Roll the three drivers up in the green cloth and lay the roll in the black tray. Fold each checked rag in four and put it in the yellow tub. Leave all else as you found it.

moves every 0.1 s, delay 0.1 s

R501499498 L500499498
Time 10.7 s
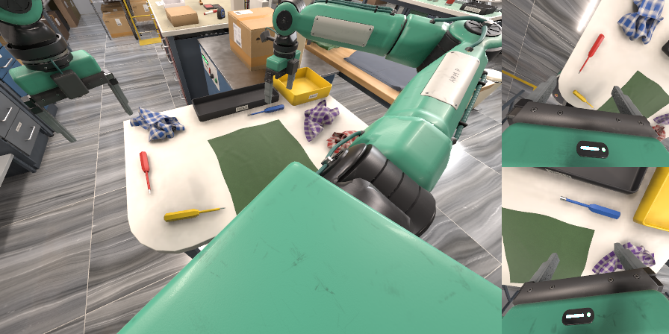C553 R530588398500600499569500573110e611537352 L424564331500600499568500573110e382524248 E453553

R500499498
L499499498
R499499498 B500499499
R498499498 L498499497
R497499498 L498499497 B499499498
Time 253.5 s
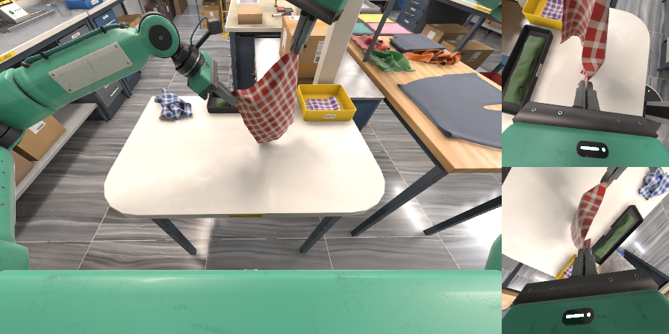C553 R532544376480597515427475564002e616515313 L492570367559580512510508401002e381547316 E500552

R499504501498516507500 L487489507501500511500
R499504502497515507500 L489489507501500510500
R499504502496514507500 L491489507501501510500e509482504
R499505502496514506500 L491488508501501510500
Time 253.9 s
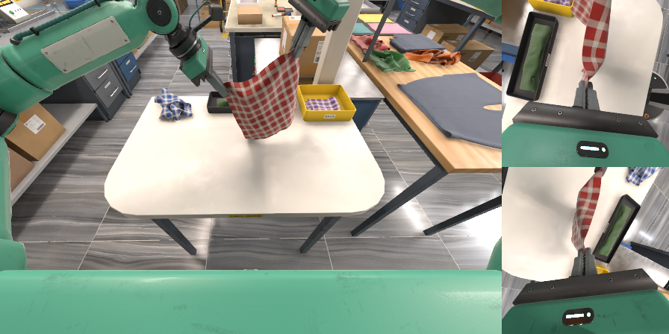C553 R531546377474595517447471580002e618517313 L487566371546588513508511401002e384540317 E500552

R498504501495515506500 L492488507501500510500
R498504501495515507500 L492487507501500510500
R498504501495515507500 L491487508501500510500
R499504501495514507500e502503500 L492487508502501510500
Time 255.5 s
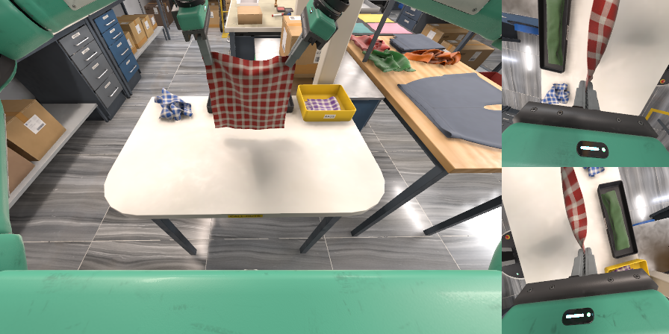C553 R529553381458589518508484598002e623522311 L478552381509598517501517401002e398523321 E500552

hold
hold
hold
hold
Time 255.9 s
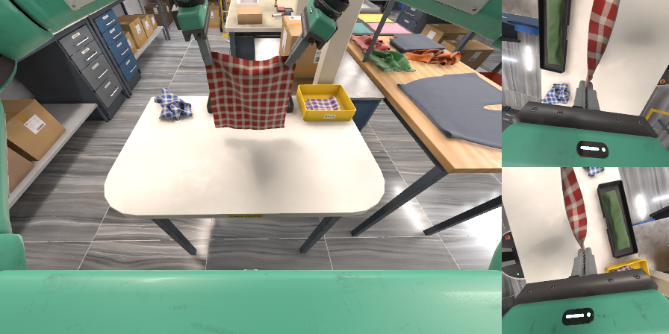C553 R529553381459589518508484598002e623522311 L478552381509598517501517401002e398523321 E500552

hold
R500502497 L500501498
R500505496 L499504496
R501509495 L499508494
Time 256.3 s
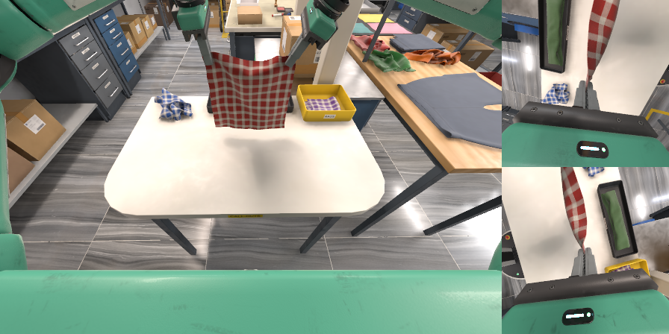C553 R529553380459589518508484598002e623522311 L478552381509598517501517401002e398523321 E500552

R501512493 L498511493
R501515491 L498514491
R501516489e505505498 L498516490
R501516489e506505497 L499516489
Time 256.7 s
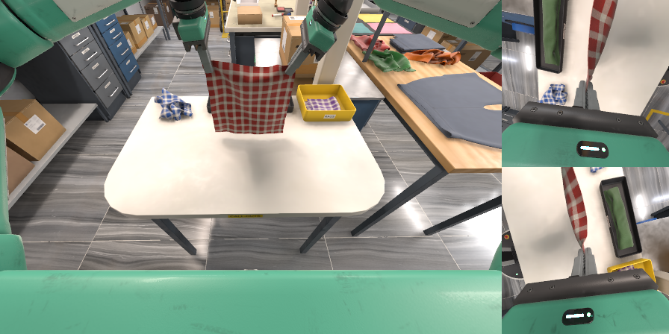C553 R530559378459589518508484598002e626525310 L477558378509598517501517402002e394526321 E500552

R501516488e506507498 L499515489
R500516487e506507498 L499514488501501500500
R500515487501501500500e507505496 L500514486
R500514485502501500500 L500514484502500500500
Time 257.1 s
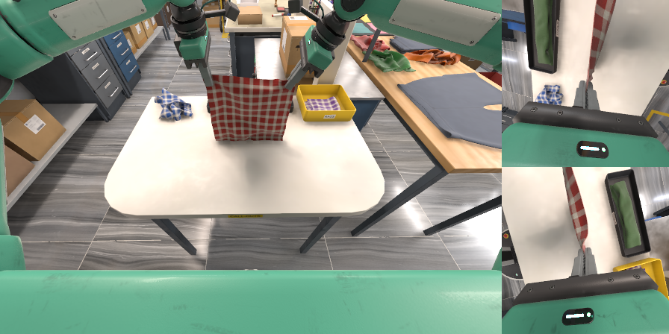C553 R530567373459589518508484598002e629527308 L477565373509598518500518402002e391529319 E500552

R500514483503501500500 L500514484504499500500e490504495
R500515482504502500500 L500515482504500500500e490505495
R500515481503502500500 L500515481504500500500e490506495
R500516480503501500500 L500517480503500500500e490507495
